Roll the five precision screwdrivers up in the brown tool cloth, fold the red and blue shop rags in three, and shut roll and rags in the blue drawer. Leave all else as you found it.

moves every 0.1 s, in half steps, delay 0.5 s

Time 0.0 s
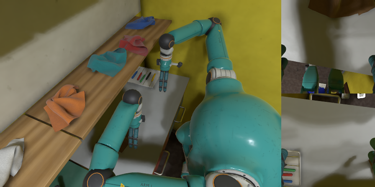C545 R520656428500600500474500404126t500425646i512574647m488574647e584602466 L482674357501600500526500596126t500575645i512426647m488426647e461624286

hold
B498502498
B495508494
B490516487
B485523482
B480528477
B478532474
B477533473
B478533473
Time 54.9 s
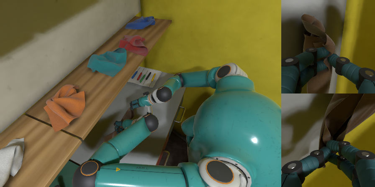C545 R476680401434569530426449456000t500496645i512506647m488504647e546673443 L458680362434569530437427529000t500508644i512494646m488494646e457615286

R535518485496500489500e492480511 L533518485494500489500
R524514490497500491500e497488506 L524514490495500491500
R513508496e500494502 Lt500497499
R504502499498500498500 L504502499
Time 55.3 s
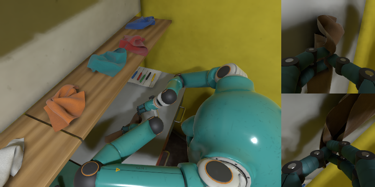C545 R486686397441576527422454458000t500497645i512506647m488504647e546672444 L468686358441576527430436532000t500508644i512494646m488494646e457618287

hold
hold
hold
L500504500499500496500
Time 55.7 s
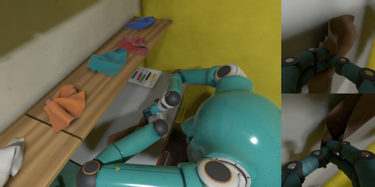C545 R493691393448582524418460460000t500497645i512506647m488505647e544668447 L476691354448582523425443534000t500508644i512494646m488494646e457620289

L500508500496500489500
L500510500491500480500
L500512500488500476500
L500514498488500476500
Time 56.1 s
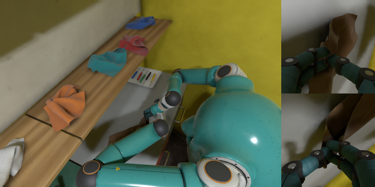C545 R494691393449583523418460460000t500497645i512506647m488505647e544667447 L476691354449583523425444534000t500507644i512494646m488494646e457621289

L500514498488500474500t500497499
L502514498488500474500
L500514500490500474500
L495520503490500474500
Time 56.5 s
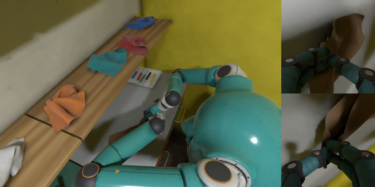C545 R494691393449583523418460460000t500497645i512506647m488505647e544667447 L477693354458589519419454537000t500507644i512494646m488494646e457620287

L487526508490500476500
L482532511488500476500e499512508
L480532511488500476500
L484524510491500480500
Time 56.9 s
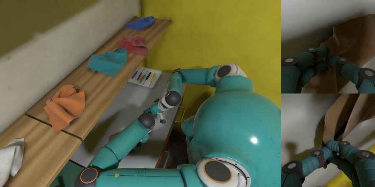C545 R494691393449583523418460460000t500497645i512506647m488505647e544667447 L477696353475596511412473540000t500507644i512494646m488494646e457620284

L491518507494500487500
L495510503t500497499
L498506500
hold
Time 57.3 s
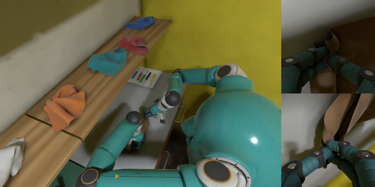C545 R494691393449583523418460460000t500497645i512506647m488505647e544667447 L475702355493600503409493541000t500507644i512494646m488494646e457622284

L498502498500500500500
hold
L500502500
hold
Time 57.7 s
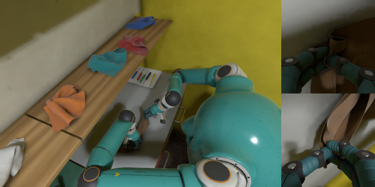C545 R494691393449583523418460460000t500497645i512506647m488505647e544667447 L473705356502600499409502541000t500507644i512493646m488494646e457625287

hold
Lt500504500i500497500m500497500
Lt500515502i500485501m500485501
Lt500523502i500479501m500479501
Lt500520501i500481501m500480501
Lt500515500i500488500m500488500
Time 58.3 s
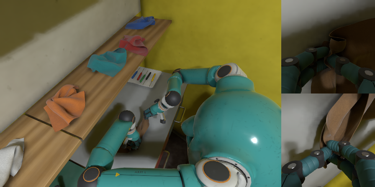C545 R494691393449583523418460460000t500497645i512506647m488505647e544667447 L473705356502600499409502541000t500507644i512493646m488494646e457625287

Lt500510500
Lt500503500
Lt500498500
Lt500499500i500501500m500501500
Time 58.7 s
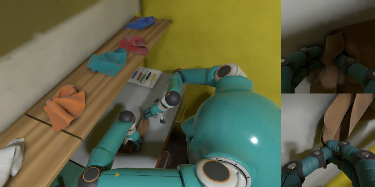C545 R494691393449583523418460460000t500497645i512506647m488505647e544667447 L473705356502600499409502541028t500524646i512478647m488479647e457625287

Lt500496499i500504499m500504499
Lt500494499i500507499m500506499
hold
hold
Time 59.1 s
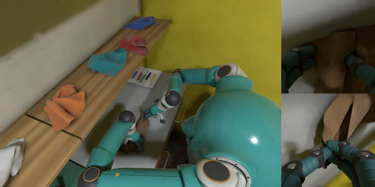C545 R494691393449583523418460460000t500497645i512506647m488505647e544667447 L473705356502600499409502541047t500534646i512470647m488470647e457625287

Lt500503501i500494501m500495501
hold
Lt500500501i500501501m500500501
L500494500t500495500i500505500m500505500
L500484498
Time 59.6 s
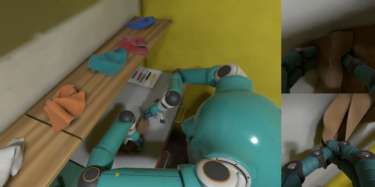C545 R494691393449583523418460460000t500497645i512506647m488505647e544667447 L473705356502600499409502541036t500528645i512476646m488475646e457625287

L503472496502500502500t500498500i500502500m500502500
L503464494503500507500t500495499i500505499m500504499
L503462492505500509500t500499500i500501500m500501500
L503460492504500511500t500499500
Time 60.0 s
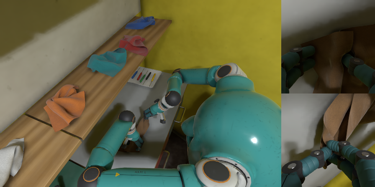C545 R494691393449583523418460460000t500497645i512506647m488505647e544667447 L473705356502600499409502541041t500530646i512472647m488472647e457625287

L503466492504500511500
L503476496505500509500i500499500
L500488498503500507500
hold
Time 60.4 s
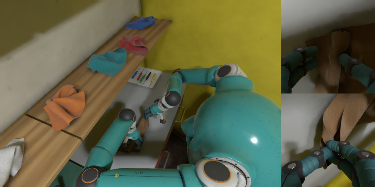C545 R494691393449583523418460460000t500497645i512506647m488505647e544667447 L473700355500600500409499541031t500525645i512477647m488477646e457622285

hold
L500502498501500504500t500502500i500498500m500498500
L502506498504500511500t500504500i500496500m500496500
L502510500507500517500i500496500e499498504
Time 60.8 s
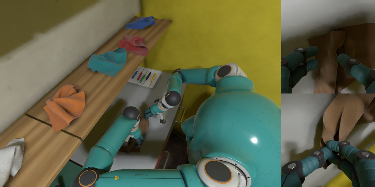C545 R494691393449583523418460460000t500497645i512506647m488505647e544667447 L474693354492600504409491541030t500524645i512478647m488477647e457618282

L504512501509500520500e499500506
L504512501511500522500
L502512500510500524500
L502512500510500524500
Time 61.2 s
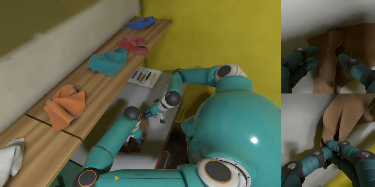C545 R494691393449583523418460460000t500497645i512506647m488505647e544667447 L474692354489599505410488541031t500524645i512477647m488477647e457617282

L504514501511500522500
L502520500509500520500
L502524500507500517500
L502526500505500509500
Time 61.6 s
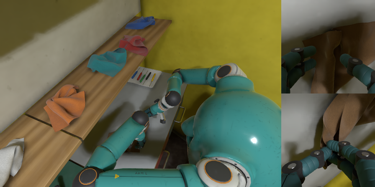C545 R494691393449583523418460460000t500497645i512506647m488505647e544668447 L474695354476596511412473540038t500528645i512473647m488473647e457618283

L500526500
L500516500
hold
L500500500
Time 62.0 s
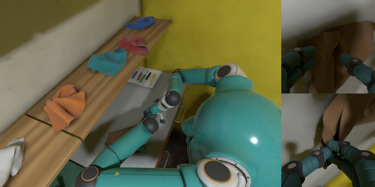C545 R494691393449583523418460460000t500497645i512506647m488505647e544667447 L474698354460590518418456537038t500528645i512473647m488473647e456622286

hold
hold
R498500498e496492501 L504500499
Re491486503 L511500496
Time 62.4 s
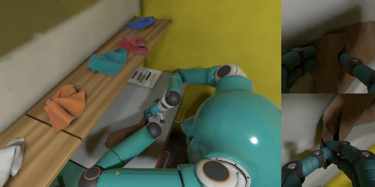C545 R494691393449583523418460460000t500497645i512506647m488505647e544668447 L474703354457588519420453536038t500528645i512473647m488473647e457627287

R497500495e489484502 L517500493e501498506
R499502494e489486502 L520500491e501500506
R497500493e488482502 L522498489e501502506
R497500493e489484502 L522502487500500500500e501506506
R497500493e488484500 L522502489
R497500493e488484500 L522500491
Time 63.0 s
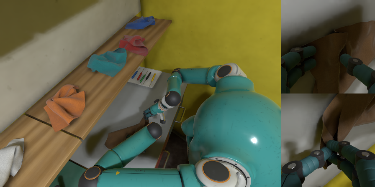C545 R494691393449582523418460460000t500497645i512506647m488505647e543666447 L475703354457588520420452536038t500528645i512473647m488473647e457627287

R499500496e490484500 L522500491
R497498495e490482500 L520500491
R499500496e490484500 L517502493
R499500496e491484503 L513500494
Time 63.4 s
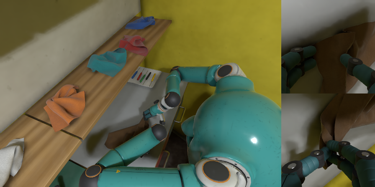C545 R493691392449583523418460460000t500497645i512506647m488505647e541663448 L480703352457588520420452536038t500528645i512473647m488473647e457628288

Re496490501 L507500497
hold
hold
L500500500
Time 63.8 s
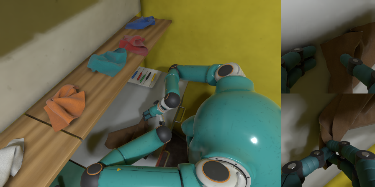C545 R493691390449582524418460460000t500497645i512506647m488505647e539659448 L484703350456588520420452536038t500528645i512473647m488473647e457629290

hold
L496496501498500498500
L489492504497500493500
L482486509495500491500
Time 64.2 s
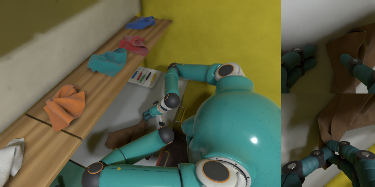C545 R492691390448582523418460460000t500497645i512506647m488505647e537657448 L486703349457588520420452536038t500528645i512473647m488473647e457630291

L478484511496500489500
L474486512497500491500
L470492513497500493500
L467496515
L467500515
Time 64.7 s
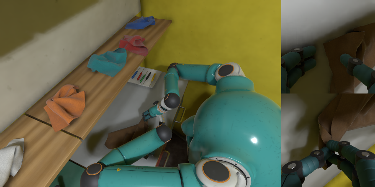C545 R492691390449582523418460460000t500497645i512506647m488505647e537657448 L485702349459590518419455537038t500528645i512473647m488473647e457628290

L474510510
L483520507e500506500
L491522505e499508504
L498518502
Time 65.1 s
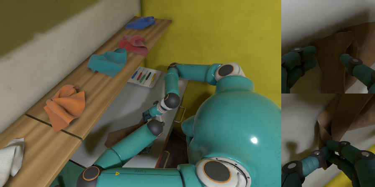C545 R492691390449582523418460460000t500497645i512506647m488505647e537657448 L479699352465592516416461538038t500528645i512473647m488473647e457624286

hold
R500500500 L500504500
hold
hold
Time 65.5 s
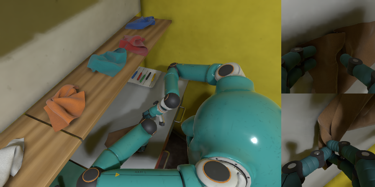C545 R492691390449582523418460460000t500497645i512506647m488505647e537657448 L474702354465592516416461538038t500528645i512473647m488473647e457624285

L500502498502500502500i500498501m500498501
L505500497503500507500
L507500495504500511500i500497501
L511502494506500513500m500497501
L516502490506500513500
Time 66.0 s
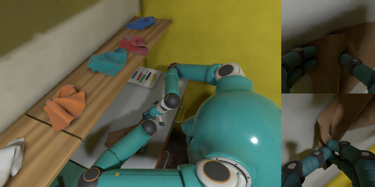C545 R493691390448582523418460460000t500497645i512506647m488505647e537657448 L474704354465592516416461538037t500528645i512474646m488474646e457625286

L522502489504500511500
L524502488i500496501
L524502488500500500500m500496500
L522504489497500493500i500496501e499498504
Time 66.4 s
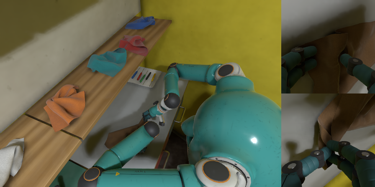C545 R492691390449583523418460460000t500497645i512506647m488505647e537657448 L475703354460590518418456537037t500528645i512474646m488474647e457626286

L518504491494500489500m500496500
L515506492494500487500i500495501m500496501
L513506494494500485500m500496501
L511506494492500485500i500494501
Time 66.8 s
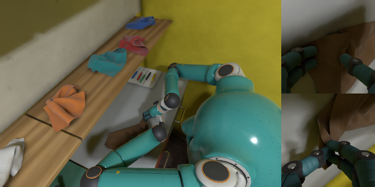C545 R493691390449582523418460460000t500497645i512506647m488505647e537657448 L479703352454586521421450536037t500528645i512474646m488474647e457629288

L511506494492500487500
L509506495494500489500m500495501
L507506495497500491500i500493501
L505504497499500496500
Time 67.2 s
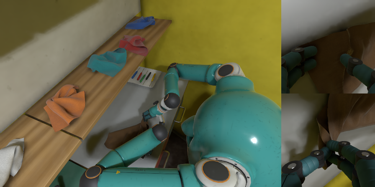C545 R493691390449582523418460460000t500497645i512506647m488505647e537657448 L482703350461590518418457537037t500528645i512475646m488474646e457628288

hold
Li500493502m500495502
hold
hold
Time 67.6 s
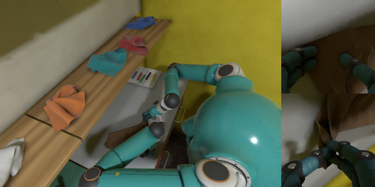C545 R493691390449582523418460460000t500497645i512506647m488505647e537657448 L484704350469594514414466539037t500528645i512474646m488474646e457627287

L500508500497500493500
L498508500492500487500
L496510501489500478500
L494510501488500474500e500490490
L494512501486500471500e499492492
L496512501486500471500m500495501e501498496
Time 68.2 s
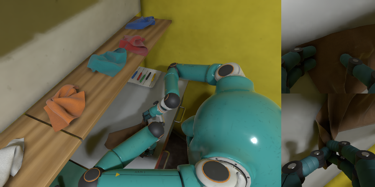C545 R493691390449582523418460460000t500497645i512506647m488505647e537657448 L485704349470595513414467539038t500528645i512473647m488473647e456627286

L498512500490500476500
L500510498492500485500
L500508498497500491500
Li500496501
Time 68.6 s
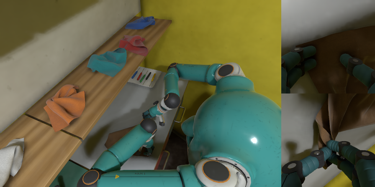C545 R493691390449582523418460460000t500497645i512506647m488505647e537657448 L484704350484598507410483541038t500528645i512473647m488473647e456625284

L502506498
Li500497500m500498500
Li500498500
Lt500496500i500503500m500503500
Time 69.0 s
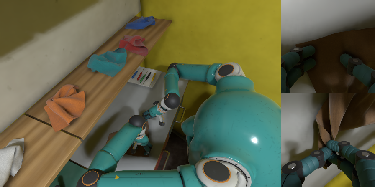C545 R492691390449582523418460460000t500497645i512506647m488505647e538657448 L483705350501600499409501541039t500528645i512471647m488472647e457625284

Li500504500m500505500
Lt500496500i500505500m500505500
Lt500496500i500505500m500505500
Lt500496500i500505500m500505500
Lt500496500i500505500m500505500
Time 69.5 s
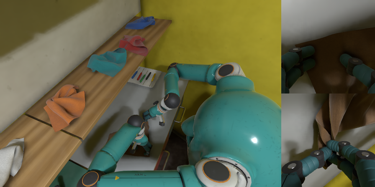C545 R493691390449582523418460460000t500497645i512506647m488505647e538657448 L483706350503600499409503541040t500528645i512471647m488471647e457625283

Lt500495500i500505500m500505500
Li500504500m500505500
Lt500495500i500504500m500505500
Lt500495500i500504500m500505500
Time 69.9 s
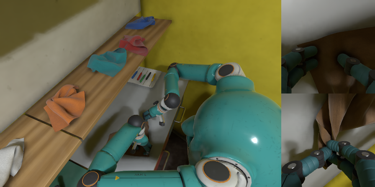C545 R493691390448582523418460460000t500497645i512506647m488505647e538657448 L484706350502600499409502541030t500523645i512476646m488477647e457625283

Lt500495500i500504500m500505500
Lt500495500i500504500m500505500
Lt500495500i500504500m500505500
Lt500495500i500504500m500505500
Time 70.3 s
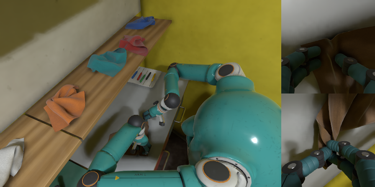C545 R493691390448582523418460460000t500497645i512506647m488505647e538657448 L484706350502600500409502541021t500519645i512481646m488482646e457625283

Lt500495500i500504500m500505500
Lt500495500i500504500m500505500
Lt500494500i500504500m500505500
Lt500494500i500504500m500505500
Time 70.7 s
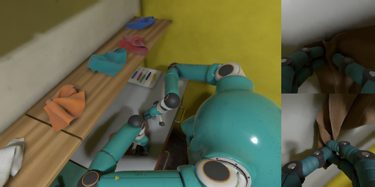C545 R493691390449582523418460460000t500497645i512506647m488505647e538657448 L483706350502600500409502541011t500515646i512485646m488488646e457625283

Lt500494499i500504500m500506499
Lt500493499i500504500m500506499
Lt500497499i500505500m500502499
Li500505500
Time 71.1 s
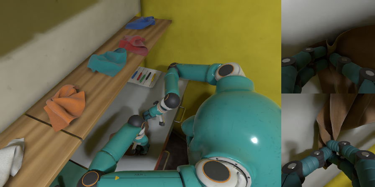C545 R493691390449582523418460460000t500497645i512506647m488505647e538657448 L483705350502600500409502541002t500511646i512490646m488493647e457625283

Li500505500
Lt500494498i500502499m500505499
Lt500491496i500504497m500507497
Lt500490496m500507497
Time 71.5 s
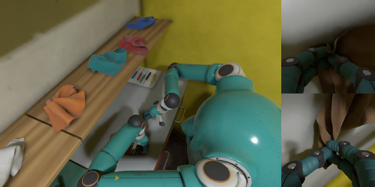C545 R493691390449582523418460460000t500497645i512506647m488505647e538657448 L483705350502600500409502541000t500508647i512494647m488495648e457625283

hold
hold
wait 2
L502508498
hold
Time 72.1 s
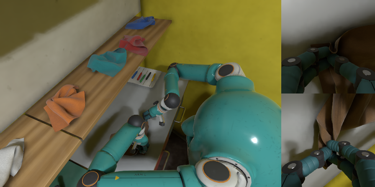C545 R493691390448582523418460460000t500497645i512506647m488505647e538657448 L483705350502600500409502541000t500507646i512495646m488496647e457625283

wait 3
L503508496
hold
hold
L500498502501502504500
L497486508504500511500
L492472513507500519500
L490464515510500524500
L488462512512500526500
L487464508512500526500
L489474504509500520500
L491482503508500515500
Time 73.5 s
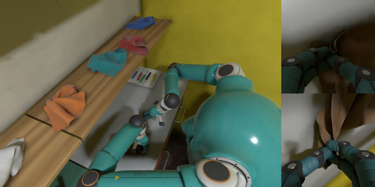C545 R492691390449583523418460460000t500497645i512506647m488505647e538657448 L483704351498600501409498541000t500506646i512495646m488496647e457624284

L496492501
hold
hold
hold
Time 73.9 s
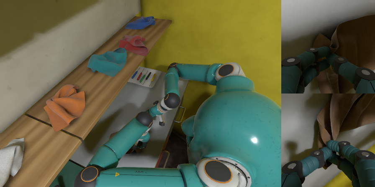C545 R492691390448582523418460460000t500497645i512506647m488505647e538657448 L480696353480597509411478540000t500506646i512495646m488496647e457619285

hold
R495492503500500502500e493488503 L493490503501500504500
R491482507501500504500e489472506 L487478504503500509500e502480500
R484470510503500507500e486456510 L481468507506500513500e502472498
R480462511503500507500e486442510 L476460508508500515500
R480464513503500507500e488438512 L474458508508500515500
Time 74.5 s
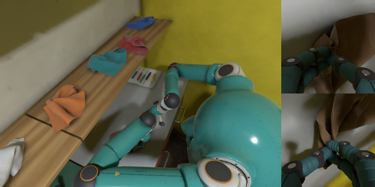C545 R492691390448582523418460460000t500497645i512506647m488505647e538657448 L479694354473595513413470540000t500506646i512495646m488496647e457618285

R480462513503500509500e490436511 L474456510507500517500
R480462513505500509500e493440509 L474456510507500517500
R480460513505500509500e495454505 L474456510507500517500
R480460513505500509500e499468506 L474458510509500518500
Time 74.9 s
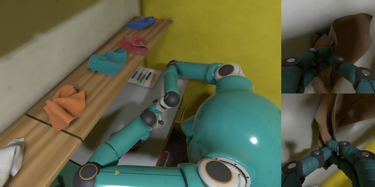C545 R490687391446581524419458459000t500497645i512506647m488505647e536651450 L476690355468593515415464539000t500506646i512495647m488496647e457615285

R478462513505500509500 L474462510509500518500
R475464514506500513500 L474462512509500520500
R473468516507500517500 L474466510509500522500
R473468516507500519500 L474468510510500524500
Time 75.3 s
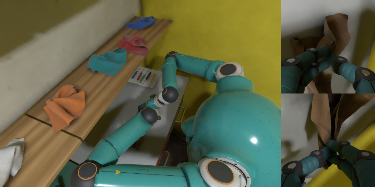C545 R486679394441577526422454458000t500497645i512506647m488505647e533638452 L470680357457588520420452537000t500506646i512495647m488497647e458610284

R473468514507500519500 L472468510510500524500
R471468514509500518500 L472468510511500522500
R471468516509500518500 L472470510511500522500
R471468516507500519500 L474470510511500522500e502492502
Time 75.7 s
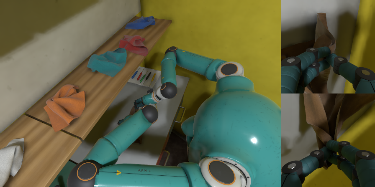C545 R481671397436571529425450456000t500497645i512506647m488504647e533632453 L464672359445580525427440533000t500506646i512495647m488497647e458606283

R473470516507500519500 L474470510511498522500
R471470516507500517500e504484503 L472468512511500522500
R469470515508500515500 L470468513511500522500
R467470515508500515500 L466468513511500522500
